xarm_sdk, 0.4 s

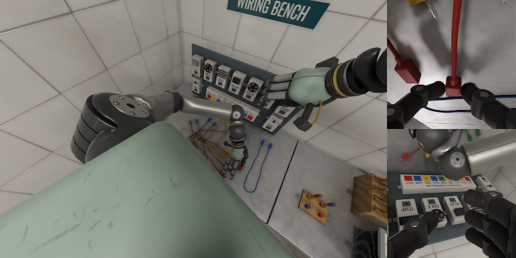R 455 117 1301, 22 53 -82, -56 75 34, 27, tips 0 -23 145, 23 21 146, 0 21 146, -23 21 146. L 423 54 874, -12 -49 -87, 99 -12 -6, 15, tips 0 19 145, 23 -91 138, 0 -14 146, -23 -82 144. Base. Camera 100 55 1571, 35 42 -84, 77 -64 0
right.set_servo_cartesian([455.2, 116.9, 1301.4, 157.6, 27.8, -154.1])
right.set_gripper_position(181)
right.move_thumb(0.0, -23.1, 144.8)
right.move_index(23.0, 21.4, 146.3)
right.move_middle(0.0, 21.4, 146.3)
right.move_ring(-23.0, 21.5, 146.3)
left.set_servo_cartesian([423.0, 53.9, 874.3, -175.9, 29.7, 85.0])
left.set_gripper_position(98)
left.move_thumb(0.0, 18.7, 144.6)
left.move_index(23.0, -91.2, 138.3)
left.move_middle(0.0, -13.6, 146.5)
left.move_ring(-23.0, -81.7, 144.0)
base.move(0.0, 0.0, 0.0)

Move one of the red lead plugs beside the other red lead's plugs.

right.set_servo_cartesian([455.3, 116.8, 1301.7, 157.6, 27.8, -154.1])
right.set_gripper_position(180)
right.move_thumb(0.0, -23.0, 144.4)
right.move_index(23.0, 21.6, 146.3)
right.move_middle(0.0, 21.6, 146.3)
right.move_ring(-23.0, 21.6, 146.3)
left.set_servo_cartesian([423.3, 62.7, 896.2, -177.8, 30.1, 84.6])
left.set_gripper_position(197)
left.move_thumb(0.0, 24.7, 144.6)
left.move_index(23.0, -96.2, 134.3)
left.move_middle(0.0, -22.2, 146.5)
left.move_ring(-23.0, -98.9, 132.5)
base.move(-0.1, 0.1, 0.0)
